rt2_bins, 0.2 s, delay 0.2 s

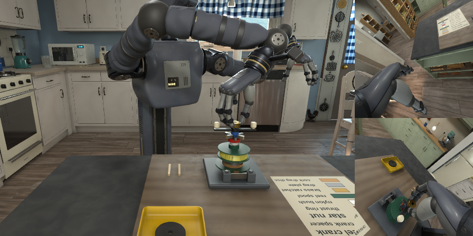R 553 -81 161, 1 -1 -100, -20 -98 0, 20, tips 13 29 124, 24 63 125, 7 64 126, -10 42 56, -22 42 51. L 378 426 211, 0 0 -100, -100 0 0, 96, tips 15 12 123, 21 -106 124, 4 -106 125, -13 -107 122, -28 -104 102. Base. Camera 989 -514 344, -83 49 -28, 51 86 0

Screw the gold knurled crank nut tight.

0 128 128 128 128 128 219 171 128 127 128 128 130 128 128 131 127 128 127 130 128 128 130 128 128 128 128 128 128 0 128 128 128 128 128 128 128 128 128 128 128 128 128 128 128 128 128 128
